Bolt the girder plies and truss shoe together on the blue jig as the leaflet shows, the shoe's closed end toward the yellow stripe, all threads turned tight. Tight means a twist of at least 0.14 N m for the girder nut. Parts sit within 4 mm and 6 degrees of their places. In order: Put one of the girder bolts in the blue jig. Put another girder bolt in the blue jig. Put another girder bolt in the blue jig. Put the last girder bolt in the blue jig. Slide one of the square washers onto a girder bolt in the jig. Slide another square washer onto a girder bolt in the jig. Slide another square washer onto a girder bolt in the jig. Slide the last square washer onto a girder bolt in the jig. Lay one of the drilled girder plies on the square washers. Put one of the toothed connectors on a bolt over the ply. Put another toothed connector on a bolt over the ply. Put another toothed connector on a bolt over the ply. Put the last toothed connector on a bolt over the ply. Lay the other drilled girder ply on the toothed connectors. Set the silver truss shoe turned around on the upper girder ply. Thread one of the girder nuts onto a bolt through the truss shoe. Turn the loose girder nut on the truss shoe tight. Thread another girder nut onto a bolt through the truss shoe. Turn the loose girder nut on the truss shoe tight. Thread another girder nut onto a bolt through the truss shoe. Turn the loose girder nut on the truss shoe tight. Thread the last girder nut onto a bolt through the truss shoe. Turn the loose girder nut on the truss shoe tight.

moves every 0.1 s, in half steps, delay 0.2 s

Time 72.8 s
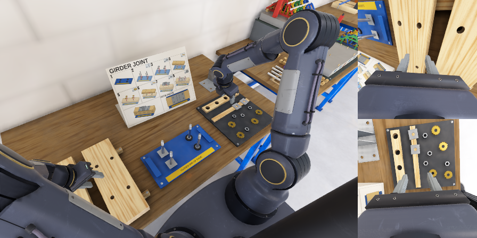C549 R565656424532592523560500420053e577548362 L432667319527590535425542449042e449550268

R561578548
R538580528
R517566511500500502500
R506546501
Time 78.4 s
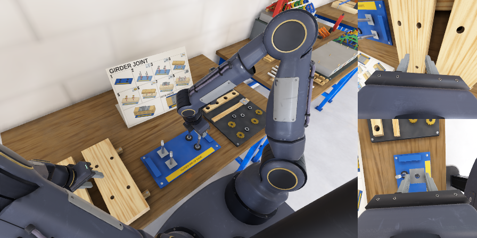C549 R527658371530593522561499421039e560544351 L432667319527590535425542449042e449550268

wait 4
R504500501
hold
hold
R502498498
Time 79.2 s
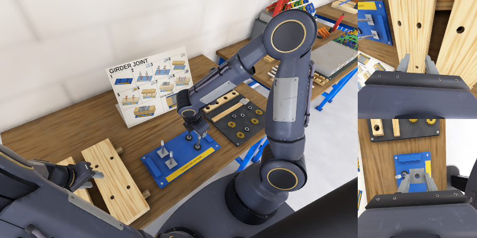C549 R527658371530593522561499421039e560544351 L432667319527590535425542449042e449550268

hold
R502500498
R502510498
R501522496
R501526496
R502524498
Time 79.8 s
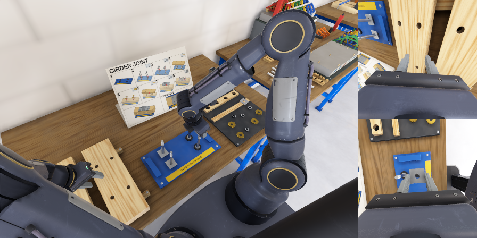C549 R527660371530593522561500421039e559544351 L432667319527590535425542449042e449550268

R502530500
R502540500
R502560498
R502574498
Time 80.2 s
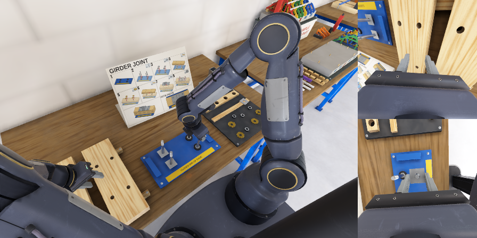C549 R527666371530593522561499421039e554546353 L432667319527590535425542449042e449550268

R500578498
R500568498
R502548498
R502528498
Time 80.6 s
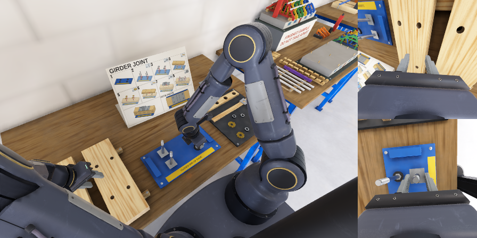C549 R527681371530593522561499421039e543554357 L432667319527590535425542448042e449550268

R502512500
R502504500
hold
hold
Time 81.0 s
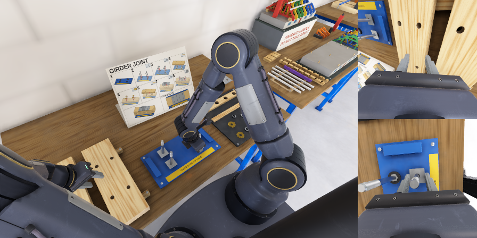C549 R527687371530593522561500421039e536559358 L432667319527590535425542449042e449550268

hold
R502500498500500500514
hold
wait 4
R502490500
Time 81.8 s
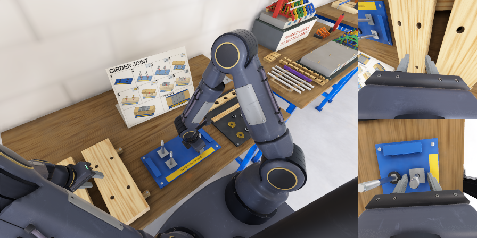C549 R527687371530593522561499421053e536559358 L432667319527590535425542449042e449550268

R502478500
R502452500
R500422498
R502396498
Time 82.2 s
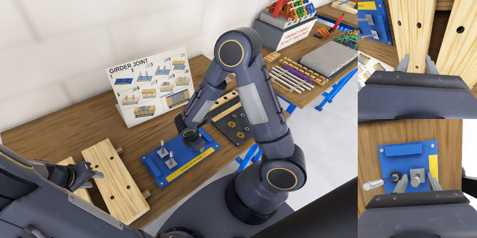C549 R527684371530593522561499421053e538557358 L432667319527590535425542449042e449550268

R504382501
R521394520
R549430552500498500500
R574464581
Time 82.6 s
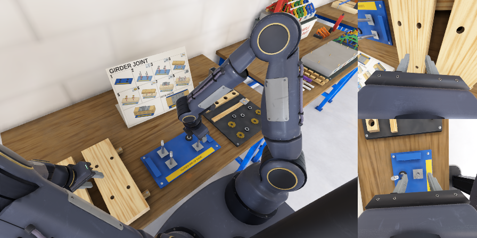C549 R527662371529593523561500421053e555546353 L432667319527590535425542449042e449550268

R587488593500498498500
R588496595
R588498595502498500500
R588498597502498500500
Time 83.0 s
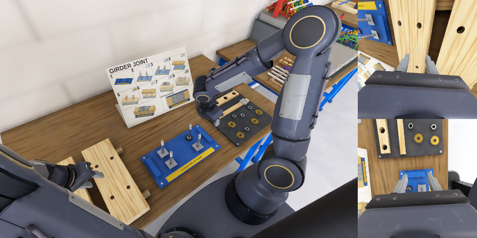C549 R543655388529593522562499422053e571542352 L432667319527590535425542449042e449550268

R588498595502496500500
R586498595
R590498597502498500500
R587500593500498500500
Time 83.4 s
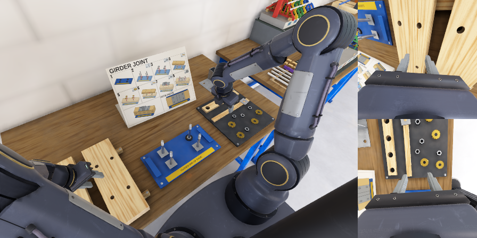C549 R561655409529593523564500423053e579543354 L432667319527590535425542449042e449550268

R587502593500496498500
R586508595
R583520592502496500500
R576540585
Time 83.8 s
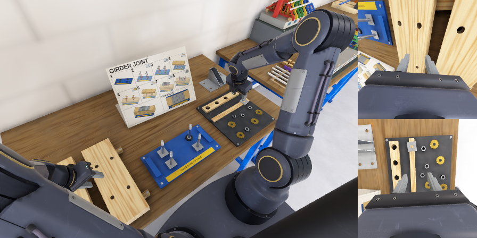C549 R579656429529593524565499424053e584547360 L432667319527590535425542449042e449550268

R567564573502496500500
R550578554
R531580533
R512566516502498500500
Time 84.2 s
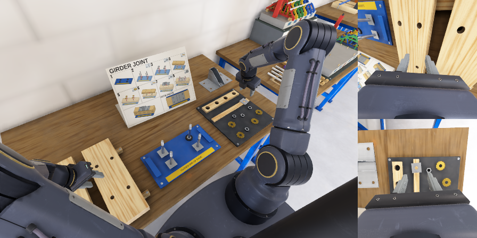C549 R595666446528593524567499426053e587557372 L432667319527590535425542448042e449550268

R501544504
R500524498
R498510498
hold
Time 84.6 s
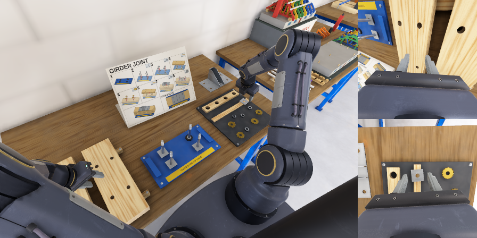C549 R598678450528593525568500426053e587566381 L432667319527590535425542448042e449550268

hold
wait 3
R501498496
R499498496
hold
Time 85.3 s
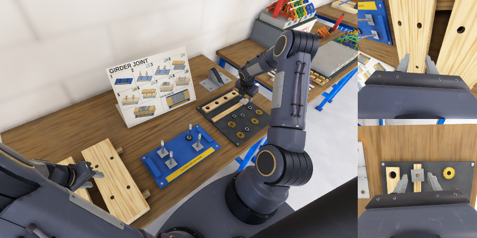C549 R597679450528593525568500426053e586567381 L432667319527590535425542448042e449550268

hold
hold
R500506498
R500516498
R502526500
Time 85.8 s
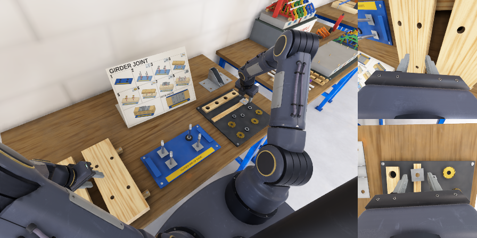C549 R597679449528593525568500426053e586567381 L432667319527590535425542448042e449550268

R502530500
R500526498
R500516498
R500506498
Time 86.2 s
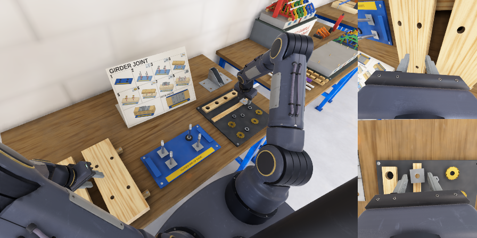C549 R597685450528593525568500426053e585570384 L432667319527590535425542448042e449550268

R500502498
hold
hold
hold
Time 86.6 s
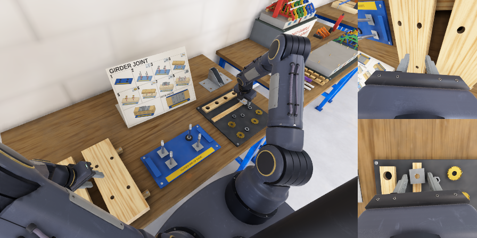C549 R597687450528593525568500426053e585572385 L432667319527590535425542448042e449550268

R500498498500500500460
R500498498500500500460
R500498498500500500460
R500498498500500500460
R500498498500500500461
hold
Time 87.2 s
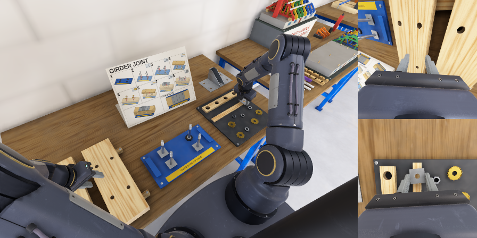C549 R597687450528593525568500426040e585572385 L432667319527590535425542448042e449550268

R500490498
R500476498
R495450493500502500500
R488422488
R473402476500502500500
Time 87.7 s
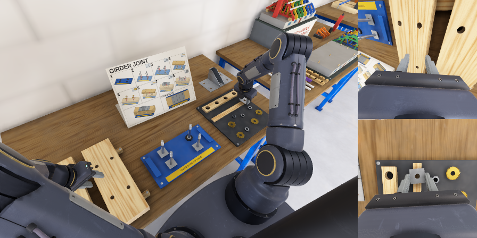C549 R597684449528593525568500426039e585571384 L432667319527590535425542448042e449550268

R454398458500504500500
R432412441
R416432430500504500500
R407454423
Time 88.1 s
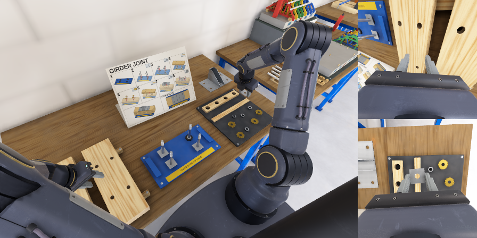C549 R590664444528593525566500425039e585558374 L432667319527590534425542448042e449550268

R402474416
R398488413498502500500
R398496413498504500500
R396498415
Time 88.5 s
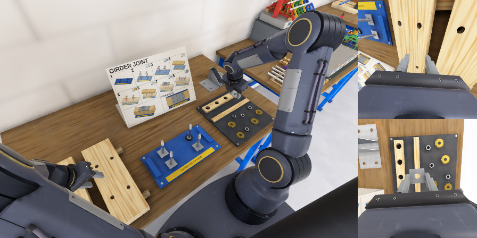C549 R571656427529593525565500424039e581549363 L432667319527590535425542448042e449550268

R400500415500502500500
R400500415500502500500
R398500413
R398500415498502500500
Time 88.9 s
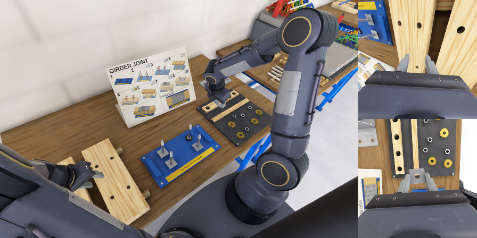C549 R549656410529592524563500423039e574546358 L432667319527590535425542448042e449550268

R402500418498504502500e437502486
R409500423
R425502436500502500500
R447508453
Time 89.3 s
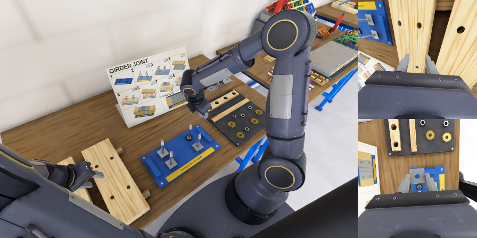C549 R528656393530593523562500421039e562546356 L432667319527590535425542448042e449550268

R470512473
R488512486
R495506495500500502500
hold
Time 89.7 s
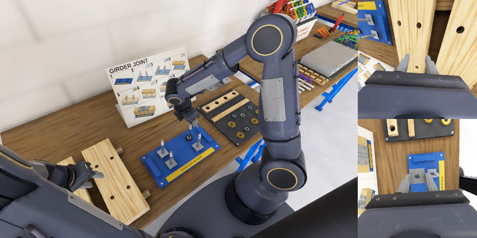C549 R518658384530592523561500421039e553547354 L432667319527590535425542449042e449550268

hold
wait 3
R504498501
hold
R504500499
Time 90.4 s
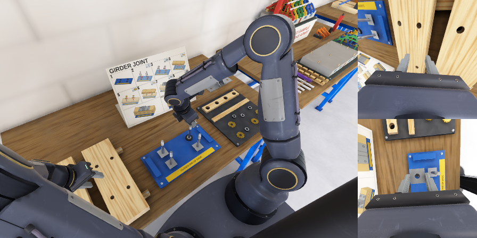C549 R517658384530593523561500421039e552547354 L432667319527590535425542449042e449550268

hold
hold
R502510500
R500522500500502500500
R500526498
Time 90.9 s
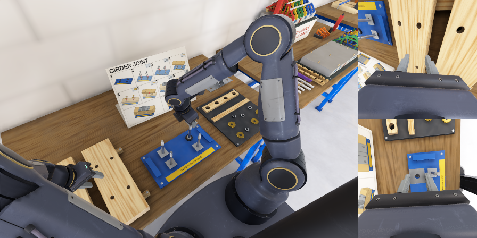C549 R517658384530593523561500421039e552547354 L432667319527590535425542449042e449550268

R502524498
R502530498
R502540500
R502560500
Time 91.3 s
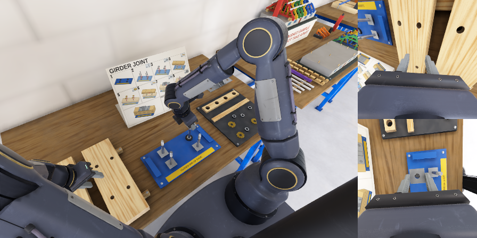C549 R517663384530593522561500420039e549550355 L432667319527590535425542449042e449550268

R502574498
R502578498
R502568498
R502546500
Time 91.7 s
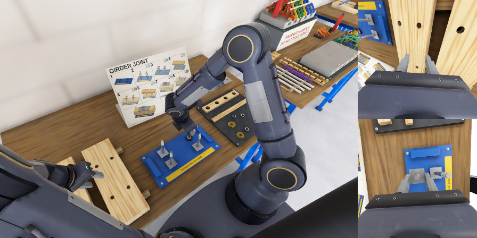C549 R517675384530593523561500420039e541555358 L432667319527590535425542449042e449550268

R502528498
R500510498
R502504498
hold
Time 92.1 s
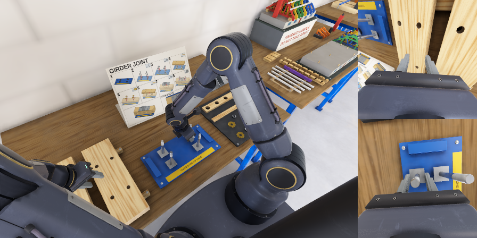C549 R517686384530593523561500420039e534562361 L432667319527590535425542449042e449550268

hold
R502500500500500500510
R502500500500500500508
hold
hold
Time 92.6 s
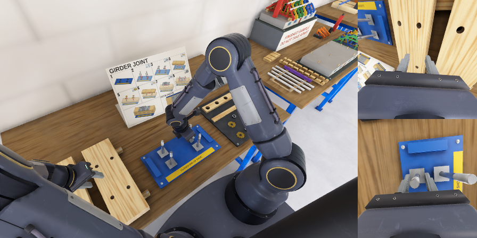C549 R517687384530593523561500420042e534562361 L432667319527590535425542449042e449550268

R502490498
R502478498
R502454498
R502426500
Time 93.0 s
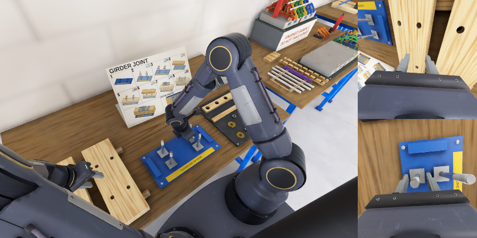C549 R517686384530593523561500420047e534562361 L432667319527590535425542449042e449550268

R500400500
R502386498
R482394485499488504500
R447426461496466510500
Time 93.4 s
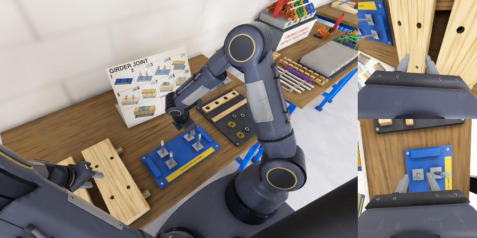C549 R517669384530593523561500421047e543554358 L432667319527590535425542449042e449550268

R416460442496448515500
R401486432493438519500
R390496424493432521500
R391500422493432521500
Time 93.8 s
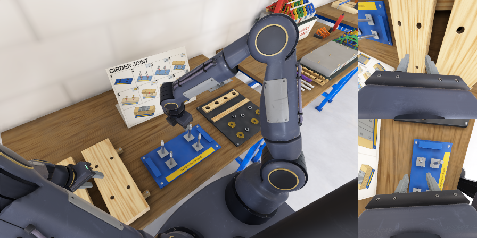C549 R505656375515595527580504440047e552546352 L432667319527590535425542449042e449550268

R389500420495432521500
R391500420492432523500
R393502418492430523500
R395506419490430523500
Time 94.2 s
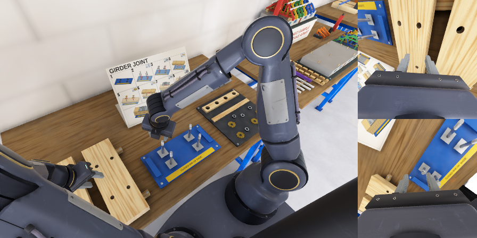C549 R482656359489597523597515484047e548547351 L432667319527590535425542449042e449550268

R403516424490430523500
R414524432489432520500
R430532442489436519500
R452538458489446517500
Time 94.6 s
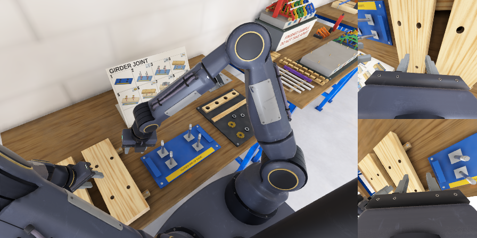C549 R460658343467594505590530531047e541553355 L432667319527590535425542449042e449550268

R473536476492460511500
R490528486493474507500
R499518494495486503500
R502508498
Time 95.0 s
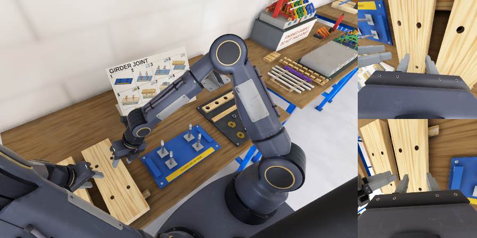C549 R451665335460591486571540558047e534566365 L432667319527590535425542449042e449550268

R502502500
hold
hold
hold
R502514498500500500495 L504514503
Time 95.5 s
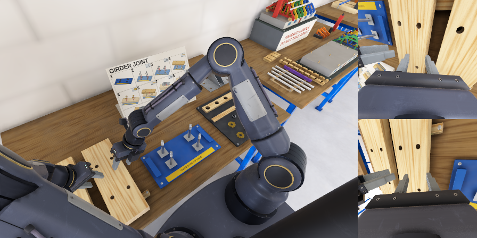C549 R451667334460590483569542560047e534569368 L432667319527590535425542449042e449550268

R502530498 L503530505
R500542498 L503542505
R498546498 L505544505
R495536493 L511534506
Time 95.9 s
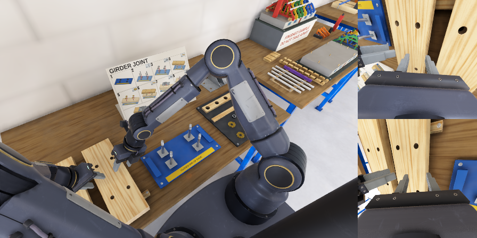C549 R451671334460590483569541560047e532571368 L432671320527590535425542449042e447552269

R491520491 L515520508
R490506488 L517508511
R486502486 L518502513
R484500485497500504500 L520500513
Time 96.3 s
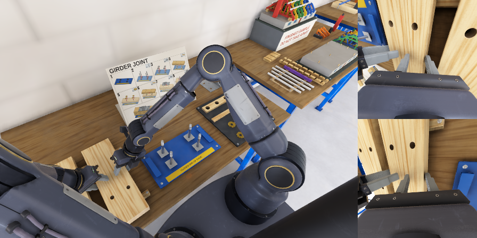C549 R449678333461591484569541560043e528574367 L433678321526590534425542448043e443556273

hold
L519500511
hold
L519498511
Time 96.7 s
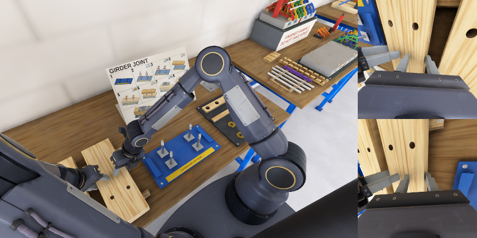C549 R449678333462591485570539560045e526574366 L433678321524591533425539447044e444555274

R486490486 L519490511505502495500
R486476486 L519478511
R486452484 L519454511
R488426484 L521432509
R490406486 L522412512505504495500
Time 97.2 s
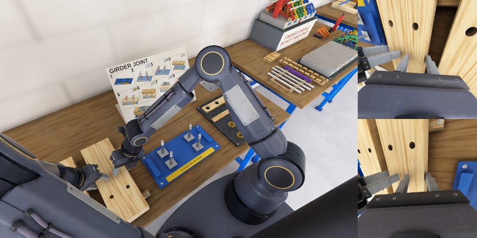C549 R449676333463592485571538560045e527574366 L433676321524591533425539447044e445554273

R496400489495502507500 L526406516505506495500e543464460
R509398495497512508500 L538404526503516494500e540470464
R524408500497522508500 L551414534503526494500
R538428504496530510500 L564436544503534494500
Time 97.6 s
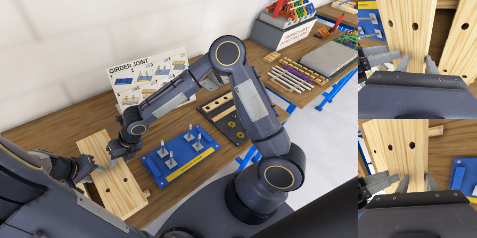C549 R450660334463592486572538558045e534567366 L434659322524591533423539449045e454546267

R545450509494534509500 L571456550503538492500
R547470511497536508500 L575476552503542492500
R545480513497536508500 L575486550503542492500
R543486513498536510500 L575494548503540492500
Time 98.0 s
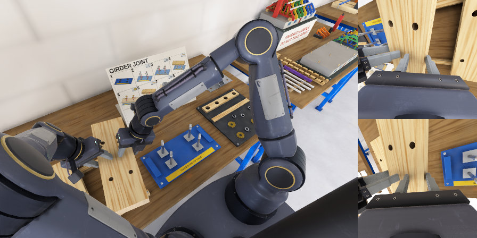C549 R461648337460591495583539540045e547554361 L443647329531591526414539468045e460543265

R544488515498538510500 L580496547503540492500
R544488517499538508500 L582496547501542492500
R542488517499536508500 L580496545501542492500
R540488518498536510500 L580496543501540492500
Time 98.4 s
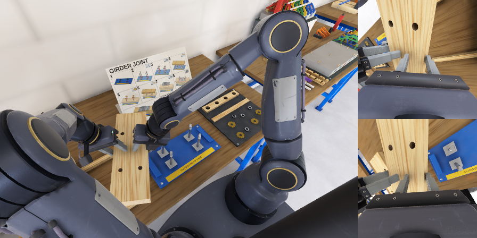C549 R473648342460591507591539516045e555546352 L454647339537591516408539493045e460545272

R539488520500538510500 L582496543499540492500
R537488522501536508500 L583496541499540494500
R537490524501536508500 L583498539499542492500
R537490524501538508500 L583498537499542492500
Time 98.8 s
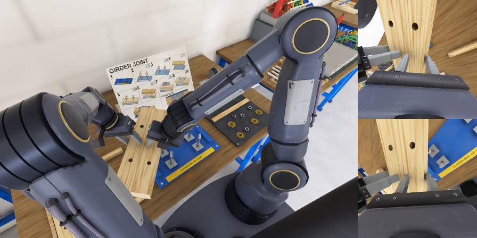C549 R485647346463591518592539491045e562541345 L465646349540591505410539518045e461548282

R538488526501538508500 L585498538497542491500
R536488528503538509500 L584498533497540493500
R536490530503538509500 L584498533497540493500
R536490530503538507500 L584498531497542493500
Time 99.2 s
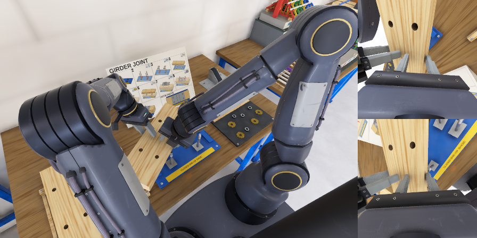C549 R496647350469591527586539466045e568538341 L478646358540591494418539542045e464552294

R535490532503538507500 L584498529495540491500
R535490534505536507500 L583498527495540493500
R533492534505534507500 L579500523495538493500
R526500530505530507500 L571510515495532493500
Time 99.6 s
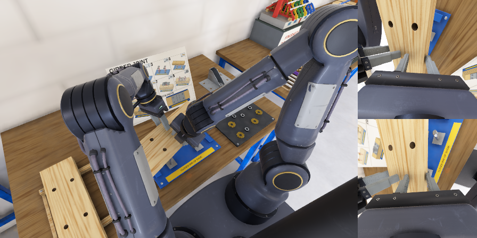C549 R506647355478591534573539444045e573537339 L491646367537591483432539563045e470557305

R516510525505522507507 L556520507495526493500
R503514519507512505500 L537522496493516493507
R496512515507506505500 L526518488
L517510482493504495500
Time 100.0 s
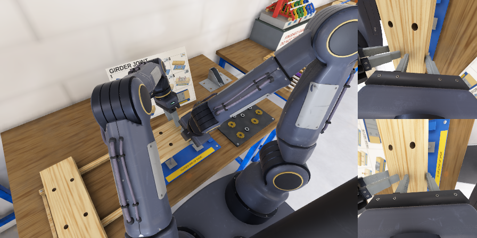C549 R513650359484591537561539431045e574537338 L501649374533592477446538575045e476564314

R490496511 L517504482
hold
hold
L515500482
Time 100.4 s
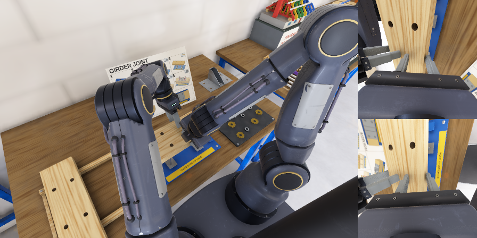C549 R514652359485591538560539430045e571537338 L501651374533591477447539576045e477566316

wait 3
R487496508504502503500 L515506480491504493500
R487500506502502498500 L516512478489506490500
R487504508 L515514480
R488506510506500503500 L515512482
R488506510505500505500 L515512480
